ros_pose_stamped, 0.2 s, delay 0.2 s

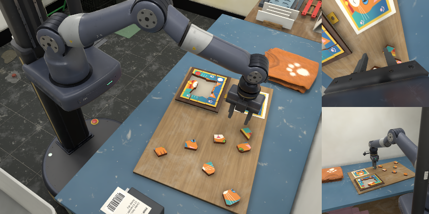R 646 273 58, 0 0 -100, 98 18 0, 48. Base. Camera 844 -360 798, -44 49 -75, 75 67 0
pose: {position: {x: 0.6460, y: 0.2731, z: 0.0576}, orientation: {x: -0.639, y: -0.769, z: 0.002, w: 0.001}}
gripper: {position: 0.0480}
base: {forward: 0.0000, left: 0.0000, turn_left: 0.000}

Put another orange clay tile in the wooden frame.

pose: {position: {x: 0.6896, y: 0.2621, z: 0.0457}, orientation: {x: -0.649, y: -0.761, z: -0.002, w: -0.002}}
base: {forward: -0.0002, left: 0.0000, turn_left: 0.000}
